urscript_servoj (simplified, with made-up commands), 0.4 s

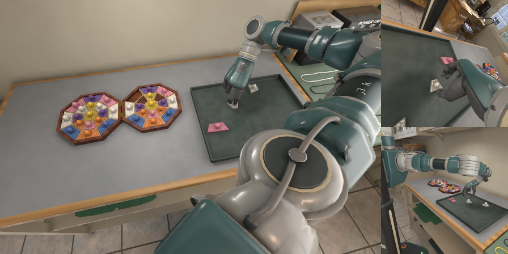R joints 80 100 -95 87 125 -92 -120, 285 -498 859, 1 0 -100, -23 97 0, 36, tips 15 21 125, 24 72 126, 6 73 125, -10 40 66, -22 39 60. Torso joints 636. Base. Head -46 57. Camera 99 -56 1344, 37 -39 -84, -72 -69 0
servoj([1.3952, 1.7366, -1.6654, 1.5203, 2.1845, -1.6069, -2.0997])
rq_move(159)
set_thumb([0.015, 0.021, 0.125])
set_index([0.024, 0.072, 0.126])
set_middle([0.006, 0.073, 0.125])
set_ring([-0.010, 0.040, 0.066])
set_little([-0.022, 0.039, 0.060])
set_torso([0.636])
set_base([0.000, 0.000, 0.0000])
set_head([-0.8044, 0.9985])

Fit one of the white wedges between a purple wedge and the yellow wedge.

servoj([1.3596, 1.7150, -1.7115, 1.4980, 2.1970, -1.5417, -2.1478])
rq_move(200)
set_thumb([0.015, 0.030, 0.125])
set_index([0.024, 0.062, 0.126])
set_middle([0.006, 0.066, 0.125])
set_little([-0.021, 0.039, 0.060])
set_head([-0.8027, 0.9979])
